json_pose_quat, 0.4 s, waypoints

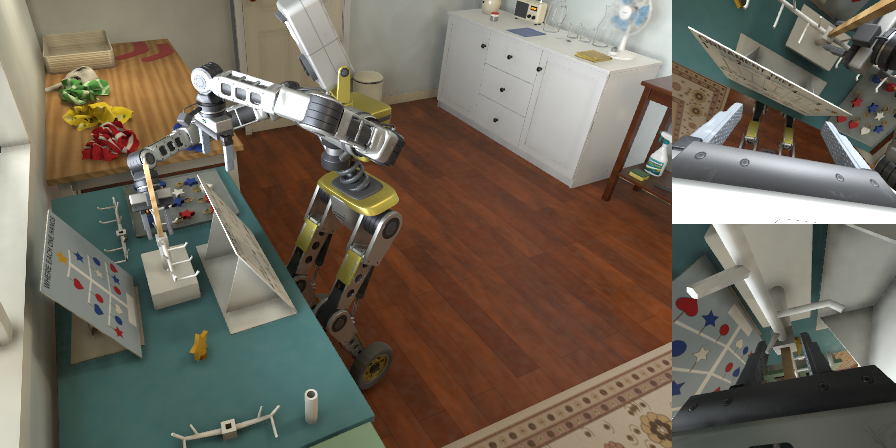R 594 -104 178, 15 56 -82, -97 26 0, 45. L 440 0 413, 1 0 -100, -1 -100 0, 110. Base. Camera 963 1070 1026, -54 -61 -58, -76 65 2
{"right": {"position": [0.594, -0.104, 0.178], "rotation": [0.239, -0.581, 0.756, 0.185], "gripper": 0.045}, "left": {"position": [0.440, 0.000, 0.413], "rotation": [0.001, 1.000, -0.003, 0.003], "gripper": 0.110}, "base": [0.000, 0.000, 0.000]}

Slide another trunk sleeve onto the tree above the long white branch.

{"right": {"position": [0.592, -0.112, 0.190], "rotation": [0.238, -0.581, 0.756, 0.185]}, "left": {"position": [0.448, 0.088, 0.366], "rotation": [0.014, 0.999, 0.001, 0.034], "gripper": 0.068}}
